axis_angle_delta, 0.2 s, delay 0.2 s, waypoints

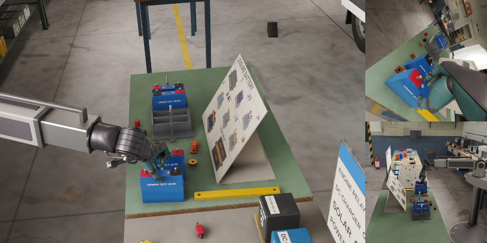R 556 -361 104, 31 -16 -94, 47 88 0, 30, tips 15 24 122, 24 69 123, 6 69 123, -9 32 78, -18 32 70. Base. Camera 160 -1337 949, 38 76 -54, 88 -47 -5

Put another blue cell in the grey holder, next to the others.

position: 0.1 -0.1 0.5; rotation: 0.98 -0.20 -0.02 0.4; gripper: 1.1; thumb: 0.4 3.5 -1.5; index: -0.3 -2.3 -0.6; middle: -0.1 -1.8 -0.8; ring: 0.0 -0.2 -0.6; little: 0.2 -0.1 -0.7
base: 0.0 0.0 0.0
